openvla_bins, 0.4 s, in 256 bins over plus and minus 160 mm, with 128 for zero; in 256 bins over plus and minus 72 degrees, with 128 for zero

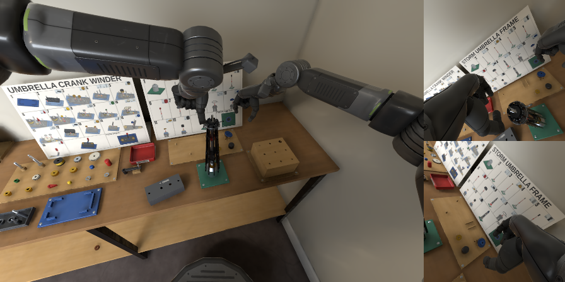R 118 -100 642, -9 68 72, -71 -55 43, 31, tips 15 15 124, 15 78 126, 7 44 74, -10 40 66, -21 39 59. L -40 -74 482, -1 66 75, 34 70 -62, 20, tips 16 -22 106, 17 -70 107, 6 -43 74, -10 -40 65, -21 -39 59. Base. Head 1 44. Camera 593, 0 -67 -74

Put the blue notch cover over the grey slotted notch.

112 147 195 126 133 140 83 128 128 128 128 128 128 128 128 128 128 128 128 128 128 128 113 128 142 128 147 149 53 128 128 128 128 127 129 128 128 128 128 128 129 128 128 129 128 128 128 128 128
